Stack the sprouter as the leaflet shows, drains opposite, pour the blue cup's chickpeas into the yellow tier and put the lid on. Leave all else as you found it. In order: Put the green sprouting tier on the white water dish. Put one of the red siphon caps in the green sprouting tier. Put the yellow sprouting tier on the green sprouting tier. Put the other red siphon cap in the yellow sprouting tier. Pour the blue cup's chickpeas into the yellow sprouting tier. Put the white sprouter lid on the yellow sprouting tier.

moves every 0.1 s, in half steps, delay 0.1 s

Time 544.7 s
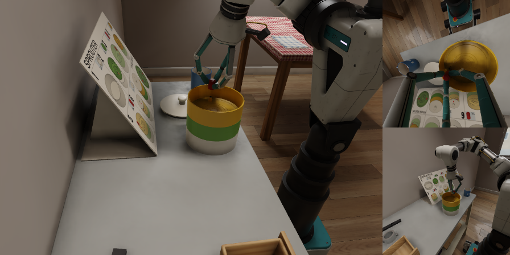C537 R517586417490595529439518422013t500489698i511507698m487507698e512501482

R506512499505500502500t500513496m523488490
R504512498505500502500
R502512499
R502512499
R504512498
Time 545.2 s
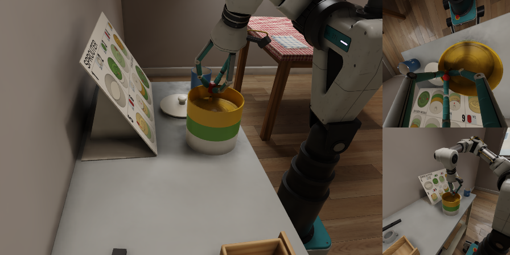C537 R517589418489594533439520423013t500488698i511507698m488507699e512502479

R504512498
R503512496
R503512496
R503512496
R502512499
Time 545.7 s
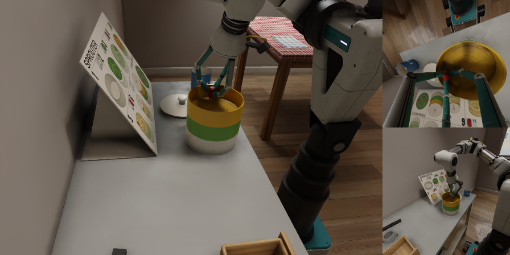C537 R517592417489594533439520423013t500488698i511507698m488507699e511503478

R502512499
R502512499
R504512498i479491492
R504512498e498504501
hold
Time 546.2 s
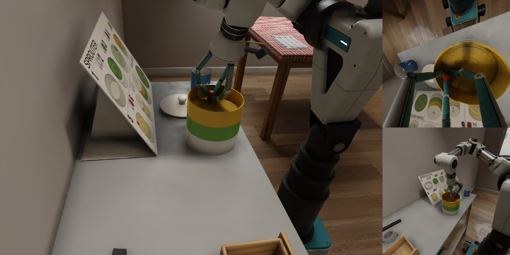C537 R517595418489594533439520423013t500488698i511507698m488507699e510505478

R501502497
hold
hold
hold
Rt500508498i487495496m515493495
